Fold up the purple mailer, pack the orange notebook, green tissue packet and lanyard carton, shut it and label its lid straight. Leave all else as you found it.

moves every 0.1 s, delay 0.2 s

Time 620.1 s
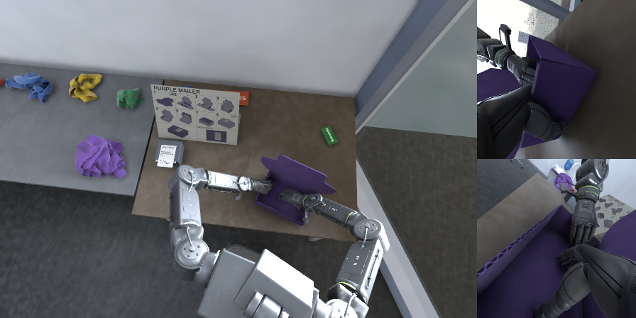C569 R562841321498600502416497554081t515492602i518589604m504589605r489590602l476588586e609741271 L532839343521584550408499540006t511469603i517451605m504450604r489450602l478450592e451748323

Lr500502499
Rt501502501m499497502 L500501501
Rt500502501 L499500500500500500500l500502500
Rm498498502 Lt501491498
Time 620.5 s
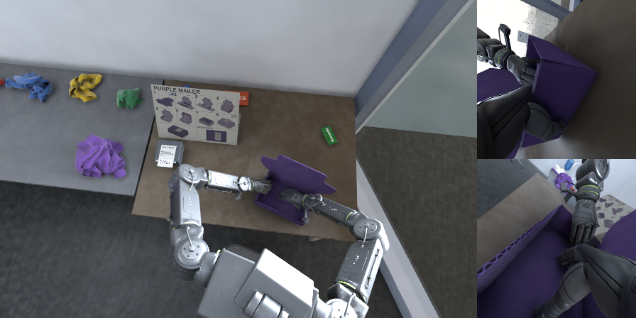C569 R562841321498600502416497554081t515491602i518589604m504589605r489590602l476588586e609741271 L532839343520584551408498540006t511469603i517451605m503450604r489450602l477450592e452747323

hold
Lt501491497i500504498m500502499l500503499
Rt500502500 Li500504499m500503499
R500497498m498499502 Lt501496499i500502500m500501500r500501500l500501500
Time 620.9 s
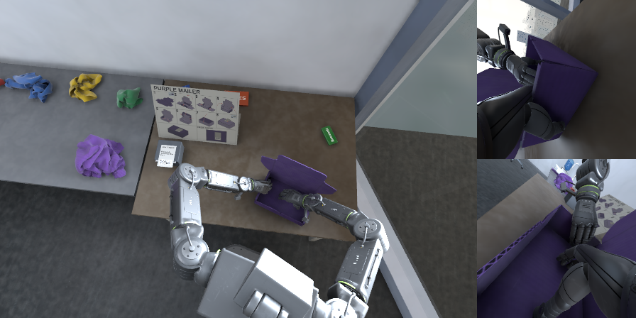C569 R562841321498600502416497554081t514492603i518589604m504589605r489590602l476588586e609741271 L532838343520584551408498540006t511469604i517451605m503450605r489449602l477450592e452746323

R500482498 Lt500501500i500499500m500499500r500499500l500499500
R500477499t499501500 Lt500501500l500498500
Rt499497501m500500499 Lt500501500i500498500m500498500r500498500l500498500
Rm501501499 Lt500502500i500497500m500497500r500497500l500497500
Rt499498500 Lt500504500i500496500m500496500r500496500l500496500
